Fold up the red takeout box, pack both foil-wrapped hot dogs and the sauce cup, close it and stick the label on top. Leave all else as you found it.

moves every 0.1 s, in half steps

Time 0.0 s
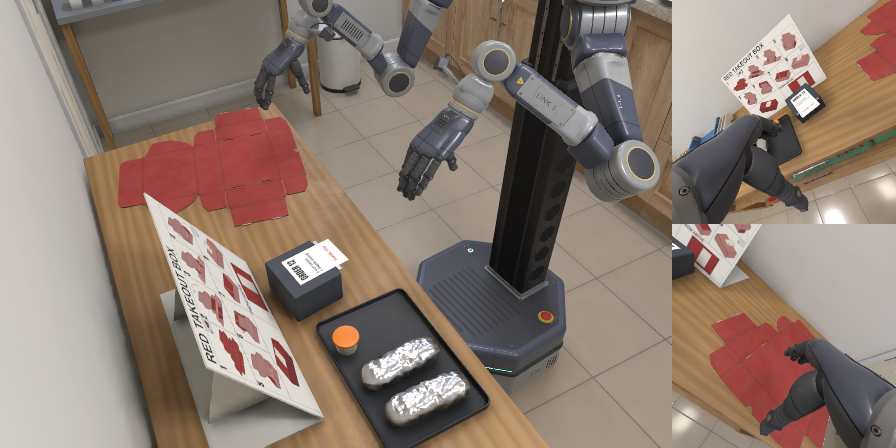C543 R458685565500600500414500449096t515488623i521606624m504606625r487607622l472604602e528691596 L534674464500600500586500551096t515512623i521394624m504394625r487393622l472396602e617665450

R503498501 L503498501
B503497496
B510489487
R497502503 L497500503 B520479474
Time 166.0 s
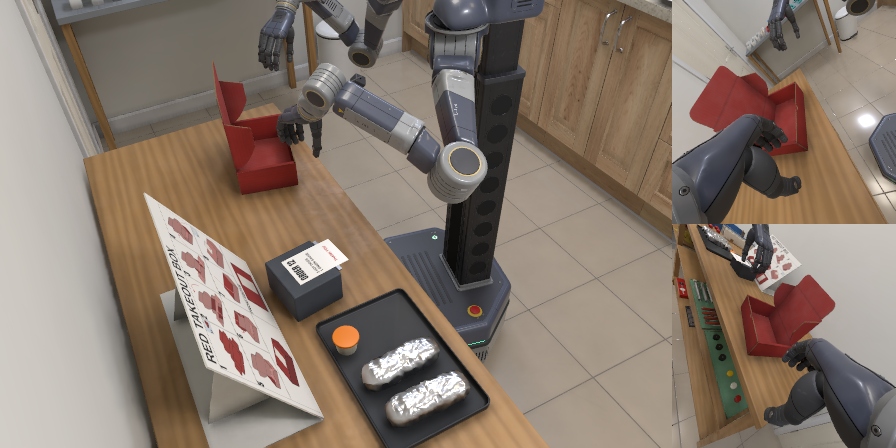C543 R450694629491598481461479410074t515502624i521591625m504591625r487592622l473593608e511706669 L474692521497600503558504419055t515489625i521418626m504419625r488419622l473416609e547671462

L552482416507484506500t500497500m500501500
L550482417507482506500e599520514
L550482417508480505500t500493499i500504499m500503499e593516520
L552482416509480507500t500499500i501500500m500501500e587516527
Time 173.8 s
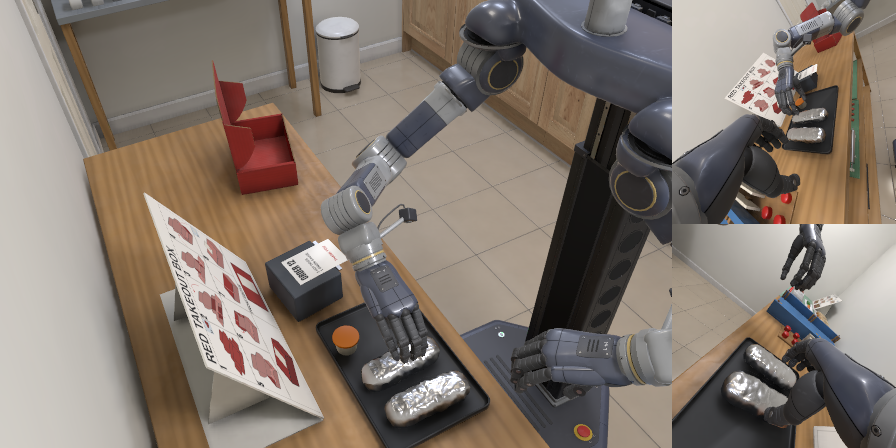C543 R517709397511597479546476414074t515502624i521591625m504591625r487592622l473593608e513691500 L564684359481598509588521456050t515485625i521421625m504420625r488420622l473418609e651683368

R503566503
R501552504
R501540502
R501532502
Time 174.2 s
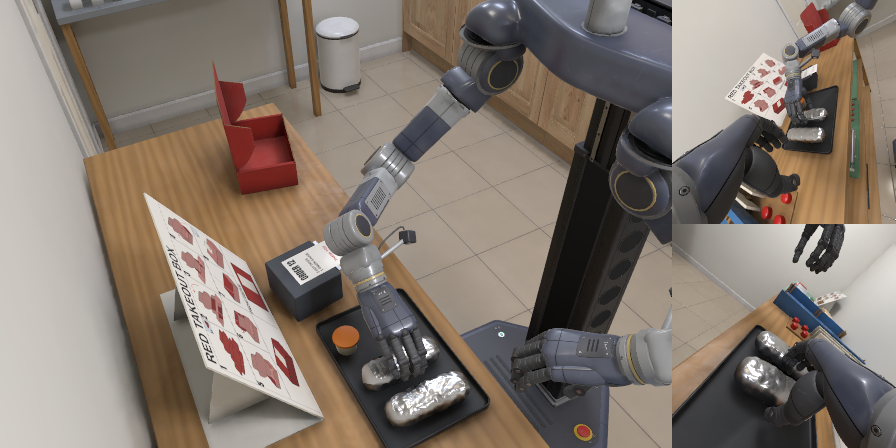C543 R517721397511597479545476414074t515502624i521591625m504591625r487592622l473593608e518696501 L564684359481598509588521456050t515485625i521421625m504420625r488420622l473418609e651683368

R503518501
hold
R501498504
Rt500504500i500494500m500496500r500496500l500493501
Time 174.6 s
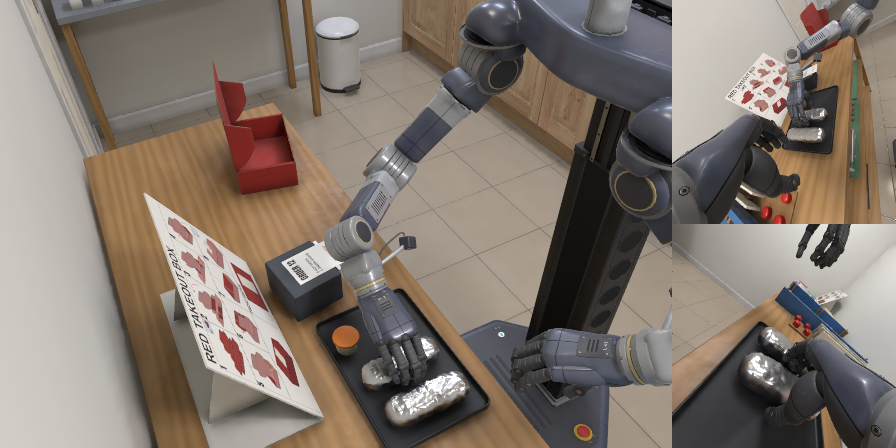C543 R518724397511597479546476414074t515502624i521591625m504591625r487592622l473593608e519697501 L564684359481598509588521456050t515485625i521421625m504420625r488420622l473418609e651683368

Rt500512500i500486500m500488500r500489500l500485501
Rt500512500i500486500m500488500r500489500l500485501
Rt500511500i500487500m500488500r500488500l500488500
Rt500505500i500499500m500488500r500488500l500488500
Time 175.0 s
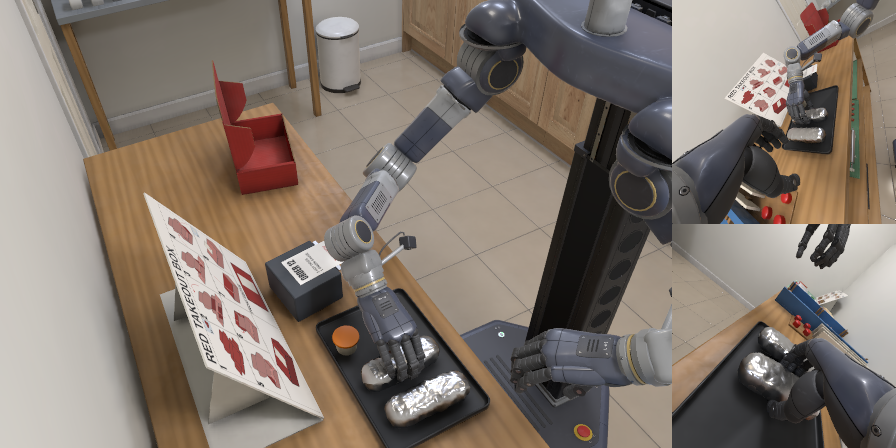C543 R518724397511597479545476414052t515511625i521578625m504578625r487578622l473575609e519697501 L564684359481598509588521456050t515485625i521421625m504420625r488420622l473418609e651683368

Rt500499500m499500500r500494500l500499500
Rt500506500i500498500r500499500
Rt500514499i500495500m500501499r500500499
Rt500515498i500493499m500497499r500497499
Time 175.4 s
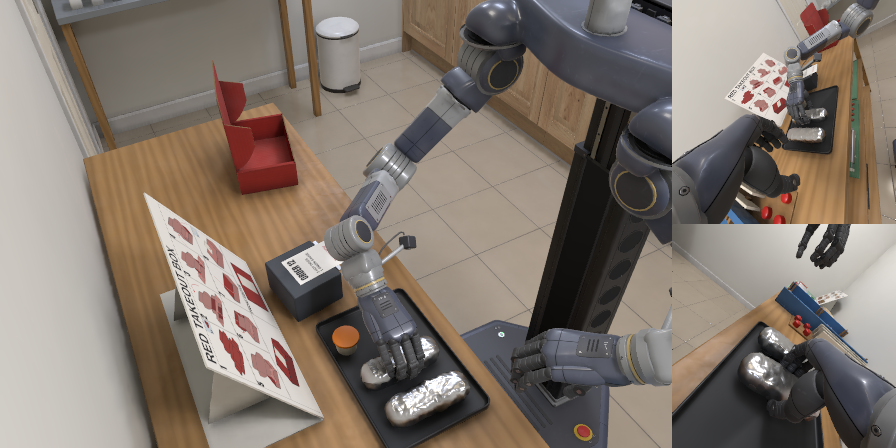C543 R518724397511597479546476414051t515513625i521578625m504579625r487576622l473575609e518697501 L564684359481598509588521456050t515485625i521421625m504420625r488420622l473418609e651683368

hold
Rt500514498i500489499m500494499l500498500
hold
Ri500490499
R501492502t500515498
R501456502e482482498
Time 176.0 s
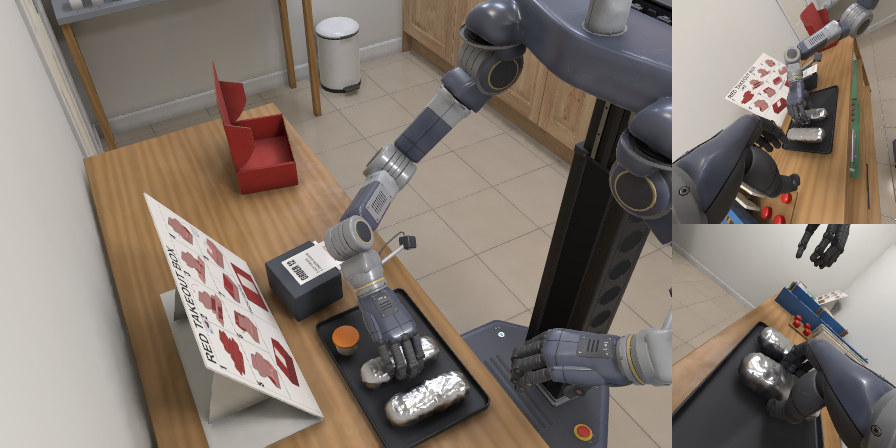C543 R518723397511597479546476414049t516513624i521577625m504577625r487575622l473574609e518697501 L564684359481598509588521456050t515485625i521421625m504420625r488420622l473418609e651683368

R501414504e470470494
R498396511498502501500e469466497
R494400524498508501500e472472506
R485424551498516501500e487492533
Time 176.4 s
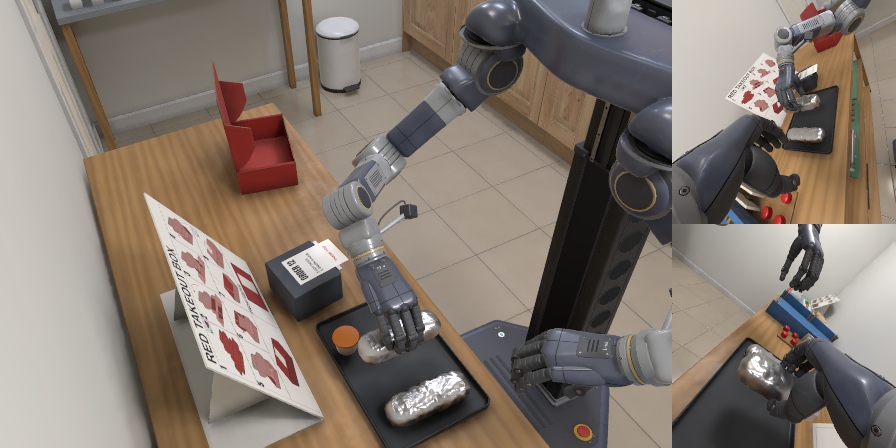C543 R517703399510597478543475413049t516513624i521577625m504577625r487575622l473574609e512691501 L564684359481598509588521456050t515485625i521421625m504420625r488420622l473418609e651683368

R476454578498524501500e503514559
R471476592497530499500e519528574
R470492597497532499500
R470500597498532501500
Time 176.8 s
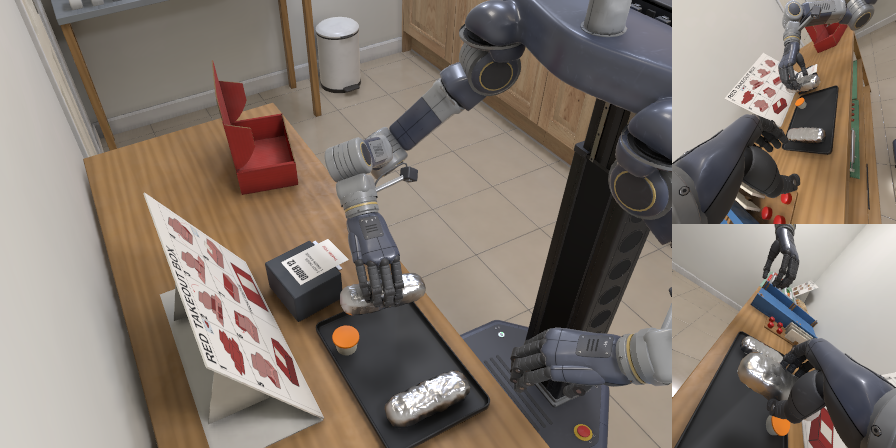C543 R510697418505596474524474407049t516513624i521577625m504577625r487575622l473574609e516696517 L564684360481598509588521456050t515485625i521421625m504420625r488420622l473418609e651683368

R470502595498530501500
R468500596498530501500
R468500597499532503500
R468500597499532503500
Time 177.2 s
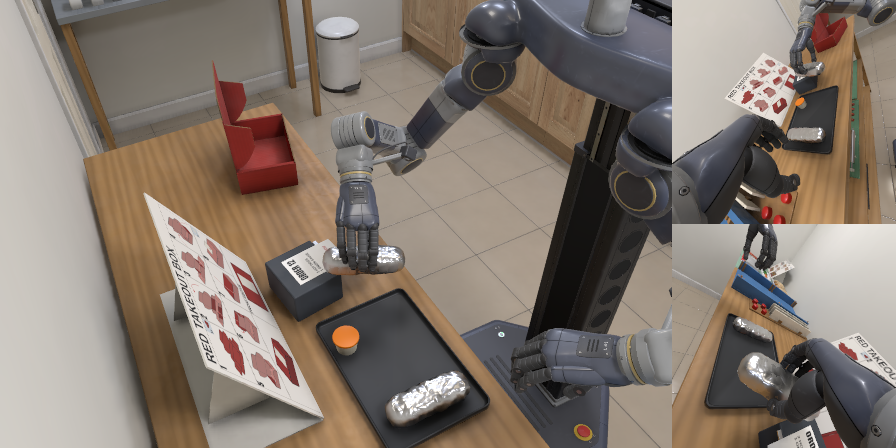C543 R503697438497596472501472404049t516513624i521577625m504577625r487575622l473574609e529705529 L564684359481598509588521456050t515485625i521421625m504420625r488420622l473418609e651683368

R468502597498532501500e562524534
R468502596500532500500
R468500596500532500500
R466500596498532501500
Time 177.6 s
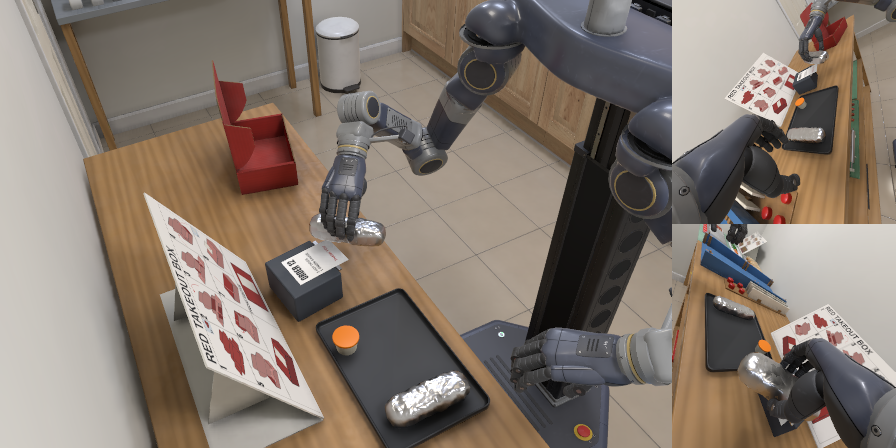C543 R495697459489595472477470407049t516513624i521577625m504577625r487575622l473574609e543710535 L564684360481598509588521456050t515485625i521421625m504420625r488420622l473418609e651683368

R466502596498532501500
R468502596498530501500
R468500597498530501500
R466498596499532503500
